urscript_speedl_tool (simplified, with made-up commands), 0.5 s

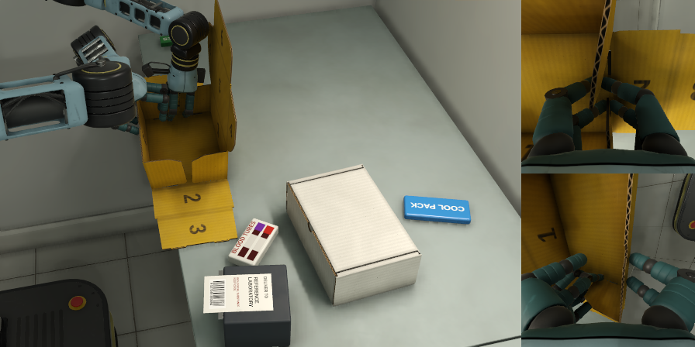R -249 940 1182, 40 91 7, -90 41 -16, 50, tips 19 -33 116, 19 33 116, -19 33 116, -19 -32 116. L -204 988 1277, -20 98 -4, -17 0 99, 0, tips 18 -3 124, 19 -16 129, -19 -6 124, -19 8 124. Base. Camera 1003, -1 68 73, 100 1 0

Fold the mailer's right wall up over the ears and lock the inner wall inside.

right: speedl(in_tool([0.147, -0.007, -0.093, -0.31, -0.16, 0.90]), a=5)
right: rq_move(132)
right: set_thumb([0.000, 0.000, 0.000])
right: set_index([0.000, -0.002, -0.002])
right: set_middle([0.000, -0.002, -0.004])
right: set_ring([0.000, 0.000, 0.000])
left: speedl(in_tool([-0.001, 0.000, 0.002, 0.00, 0.00, 0.00]), a=5)
left: rq_move(255)
left: set_thumb([-0.001, -0.005, -0.003])
left: set_index([0.000, 0.000, 0.000])
left: set_middle([0.000, 0.000, 0.000])
left: set_ring([0.000, 0.000, 0.000])
set_base([0.000, 0.000, 0.000])
